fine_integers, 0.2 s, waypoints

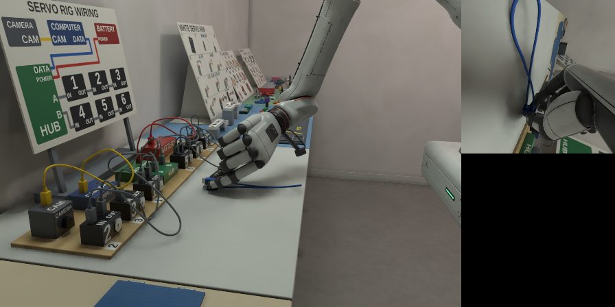R 632 -86 34, 84 19 -51, -22 98 0, 0, tips 30 62 173, 32 90 180, 8 53 98, -14 52 85, -30 52 79. Base. Camera 402 775 344, 21 -94 -28, -98 -22 1
63243,-8567,3378,-2276,20907,1344,0,3031,6218,17334,3221,9049,18019,792,5254,9767,-1392,5221,8513,-2997,5221,7941,0,0,0

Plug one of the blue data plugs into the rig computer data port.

63200,-8520,3242,-2273,20940,1322,0,2731,8218,16534,3021,7849,17719,793,5256,9771,-1399,5148,8575,-2911,5227,7943,1,1,1
